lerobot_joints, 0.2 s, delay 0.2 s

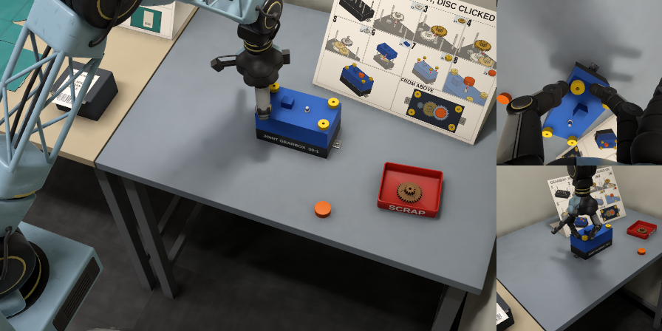R joints 29 36 12 102 -10 43 -40, 683 -235 118, 0 0 -100, 89 46 0, 33, tips 0 -30 176, 30 125 157, 0 27 178, -30 125 157. Torso joints 485. Base. Camera -259 -683 1291, 52 28 -80, 39 -92 -6
{"j1.pos": 29.4, "j2.pos": 35.8, "j3.pos": 11.6, "j4.pos": 102.5, "j5.pos": -10.1, "j6.pos": 42.7, "j7.pos": -39.8, "grip.pos": 22, "thumb_x.pos": 0.0, "thumb_y.pos": -29.5, "thumb_z.pos": 176.3, "index_x.pos": 30.3, "index_y.pos": 125.2, "index_z.pos": 156.6, "middle_x.pos": 0.0, "middle_y.pos": 27.0, "middle_z.pos": 178.0, "ring_x.pos": -30.3, "ring_y.pos": 124.6, "ring_z.pos": 157.0, "t1.pos": 484.5, "forward.pos": 0.0, "left.pos": 0.0, "turn_left.pos": 0.0}

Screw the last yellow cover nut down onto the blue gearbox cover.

{"j1.pos": 37.9, "j2.pos": 37.3, "j3.pos": 23.0, "j4.pos": 102.7, "j5.pos": -20.0, "j6.pos": 44.0, "j7.pos": -78.4, "grip.pos": 22, "thumb_x.pos": 0.0, "thumb_y.pos": -29.6, "thumb_z.pos": 176.5, "index_x.pos": 30.3, "index_y.pos": 126.0, "index_z.pos": 155.8, "middle_x.pos": 0.0, "middle_y.pos": 27.3, "middle_z.pos": 177.9, "ring_x.pos": -30.3, "ring_y.pos": 124.5, "ring_z.pos": 157.1, "t1.pos": 484.5, "forward.pos": 0.1, "left.pos": -0.1, "turn_left.pos": 0.0}
